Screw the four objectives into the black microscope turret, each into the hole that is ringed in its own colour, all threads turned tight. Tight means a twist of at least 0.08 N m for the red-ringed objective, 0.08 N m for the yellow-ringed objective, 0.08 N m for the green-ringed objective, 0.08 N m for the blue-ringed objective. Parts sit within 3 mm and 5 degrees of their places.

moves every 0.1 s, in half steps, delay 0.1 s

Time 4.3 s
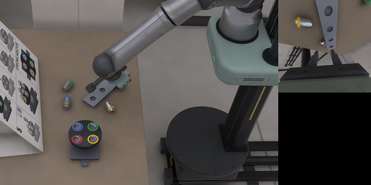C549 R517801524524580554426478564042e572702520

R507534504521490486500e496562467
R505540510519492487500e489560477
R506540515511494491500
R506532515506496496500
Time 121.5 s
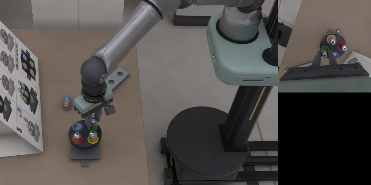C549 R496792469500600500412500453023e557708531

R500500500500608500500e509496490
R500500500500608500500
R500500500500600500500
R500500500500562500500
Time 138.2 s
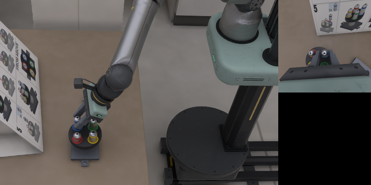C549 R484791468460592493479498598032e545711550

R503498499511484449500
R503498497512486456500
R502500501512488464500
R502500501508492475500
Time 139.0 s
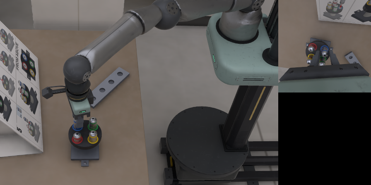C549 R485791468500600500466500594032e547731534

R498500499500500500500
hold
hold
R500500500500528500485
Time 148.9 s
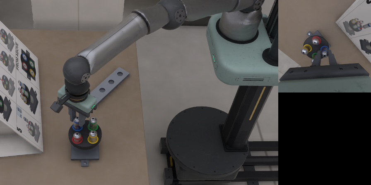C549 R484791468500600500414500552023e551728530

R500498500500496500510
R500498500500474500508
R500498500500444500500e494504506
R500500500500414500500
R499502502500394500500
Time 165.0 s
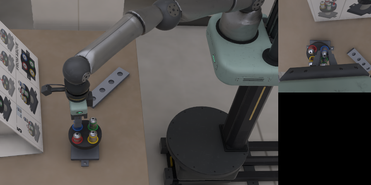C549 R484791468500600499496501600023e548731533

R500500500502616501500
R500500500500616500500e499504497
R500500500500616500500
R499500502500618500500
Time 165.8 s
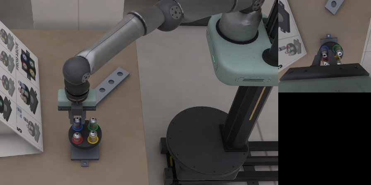C549 R484791468500600500599500485023e549731532

R500502500500618500500
R500502500500616500500e497500501
R500502500500616500500
R500502500500618500500
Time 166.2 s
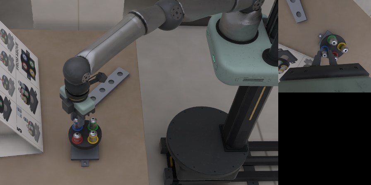C549 R485791468500600500551500414023e549730532

R500502500500618500500
R500500500500618500500
R498500499500620500500
R497500501500620500500
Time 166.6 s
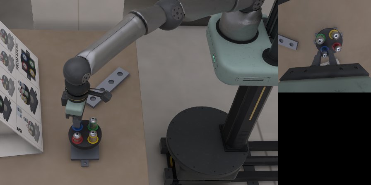C549 R485791468500600500465500406024e550730530

R497500501499618502500
R500500500500618500500
R500500500500620500500e498500499
R500500500500620500500
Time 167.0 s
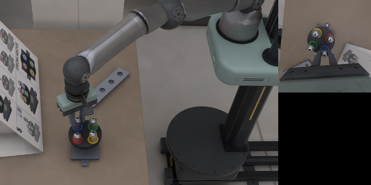C549 R484791468500600500405500468024e550729530

R500502500500618500500
R500502500499610502500
R500502500500570500500
R500500500500526500500
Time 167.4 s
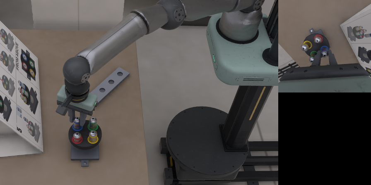C549 R485791468500600500412500547023e550728530

hold
hold
R498500499500502500510
R498500499500502500509
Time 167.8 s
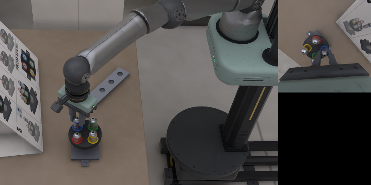C549 R485791468500600500414500552023e551728530

hold
hold
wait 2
R500488500500500500533
R500472500
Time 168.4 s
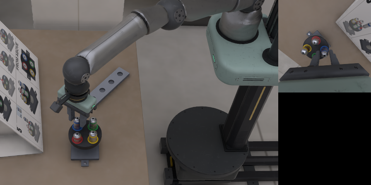C549 R484791468500600500415500552032e551728530

R504448501499498502500
R505432504496496505500
R510442509492492510500e497404554
R516466514489488515500
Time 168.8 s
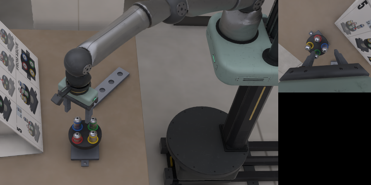C549 R485779469497600498414498550065e551715536

R520476517488486517500
R520478517488486517500
R522478516487484519500e529418547
R530474523485480527500e555398550
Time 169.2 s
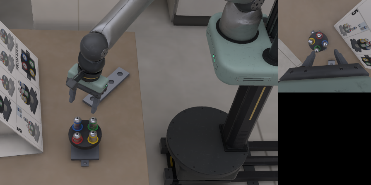C549 R489774472484598488409491541065e555694549

R540468532480474535500e579382549
R543468537480472542500e594390541
R541470535482474542500e599410524
R536478526487480534500e583438510
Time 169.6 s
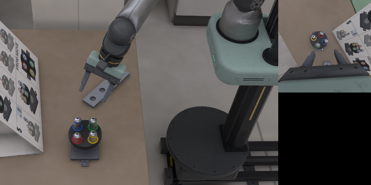C549 R498768479462587470409469526065e575671557

R523484518491486522500e557464500
R510494508496492511500e530484497
R504498501e509496499
hold
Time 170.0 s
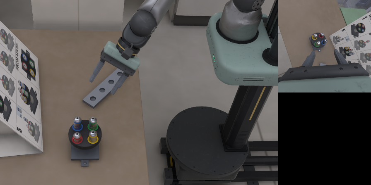C549 R502764482452579461412457520065e582666557

hold
hold
hold
hold
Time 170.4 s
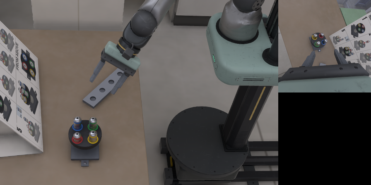C549 R502764482452579461412457520065e582666557

hold
hold
hold
hold
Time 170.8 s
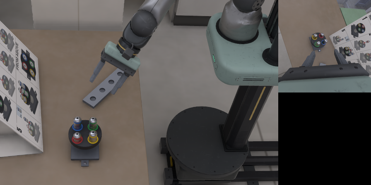C549 R502764482453579461412457520065e582666557

done
